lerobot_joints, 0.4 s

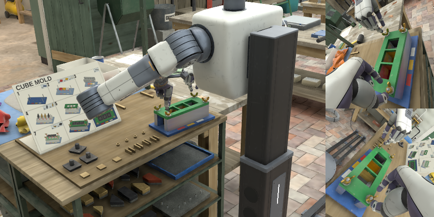R joints 50 61 -67 107 99 -61 -58, 437 -201 145, 0 0 -100, -4 100 0, 11, tips 16 28 125, 15 66 126, 6 44 74, -10 40 66, -22 39 59. L joints 49 40 -80 130 34 -65 36, 375 20 146, 0 0 -100, -61 79 0, 12, tips 15 -28 124, 15 -65 126, 6 -44 74, -10 -40 66, -22 -39 60. Torso joints 815. Base. Camera -837 1092 861, 69 -59 -41, -67 -75 -4
{"right_j1.pos": 50.1, "right_j2.pos": 60.5, "right_j3.pos": -67.0, "right_j4.pos": 107.4, "right_j5.pos": 99.0, "right_j6.pos": -60.9, "right_j7.pos": -57.7, "right_grip.pos": 12, "right_thumb_x.pos": 15.5, "right_thumb_y.pos": 28.5, "right_thumb_z.pos": 124.8, "right_index_x.pos": 15.1, "right_index_y.pos": 65.7, "right_index_z.pos": 125.7, "right_middle_x.pos": 6.5, "right_middle_y.pos": 43.7, "right_middle_z.pos": 74.2, "right_ring_x.pos": -10.0, "right_ring_y.pos": 40.2, "right_ring_z.pos": 65.8, "right_little_x.pos": -21.5, "right_little_y.pos": 39.1, "right_little_z.pos": 59.4, "left_j1.pos": 49.3, "left_j2.pos": 40.2, "left_j3.pos": -80.2, "left_j4.pos": 129.7, "left_j5.pos": 34.3, "left_j6.pos": -64.8, "left_j7.pos": 36.4, "left_grip.pos": 12, "left_thumb_x.pos": 14.7, "left_thumb_y.pos": -27.8, "left_thumb_z.pos": 124.3, "left_index_x.pos": 15.1, "left_index_y.pos": -65.1, "left_index_z.pos": 125.7, "left_middle_x.pos": 6.1, "left_middle_y.pos": -43.8, "left_middle_z.pos": 73.9, "left_ring_x.pos": -9.8, "left_ring_y.pos": -40.4, "left_ring_z.pos": 66.0, "left_little_x.pos": -21.5, "left_little_y.pos": -38.7, "left_little_z.pos": 60.1, "t1.pos": 814.9, "forward.pos": 0.0, "left.pos": 0.0, "turn_left.pos": 0.0}

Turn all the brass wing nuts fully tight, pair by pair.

{"right_j1.pos": 47.5, "right_j2.pos": 59.8, "right_j3.pos": -67.7, "right_j4.pos": 105.4, "right_j5.pos": 98.1, "right_j6.pos": -58.3, "right_j7.pos": -59.0, "right_grip.pos": 11, "right_thumb_x.pos": 15.7, "right_thumb_y.pos": 27.7, "right_thumb_z.pos": 124.6, "right_index_x.pos": 15.0, "right_index_y.pos": 65.5, "right_index_z.pos": 125.7, "right_middle_x.pos": 6.4, "right_middle_y.pos": 43.9, "right_middle_z.pos": 74.3, "right_ring_x.pos": -10.0, "right_ring_y.pos": 40.4, "right_ring_z.pos": 65.5, "right_little_x.pos": -21.5, "right_little_y.pos": 38.6, "right_little_z.pos": 59.5, "left_j1.pos": 47.1, "left_j2.pos": 39.9, "left_j3.pos": -81.5, "left_j4.pos": 127.0, "left_j5.pos": 32.2, "left_j6.pos": -62.0, "left_j7.pos": 35.1, "left_grip.pos": 11, "left_thumb_x.pos": 14.7, "left_thumb_y.pos": -28.7, "left_thumb_z.pos": 124.3, "left_index_x.pos": 14.9, "left_index_y.pos": -65.0, "left_index_z.pos": 125.7, "left_middle_x.pos": 5.9, "left_middle_y.pos": -43.7, "left_middle_z.pos": 73.6, "left_ring_x.pos": -9.9, "left_ring_y.pos": -40.4, "left_ring_z.pos": 65.7, "left_little_x.pos": -21.3, "left_little_y.pos": -38.6, "left_little_z.pos": 60.1, "t1.pos": 814.8, "forward.pos": 0.0, "left.pos": 0.1, "turn_left.pos": 0.0}
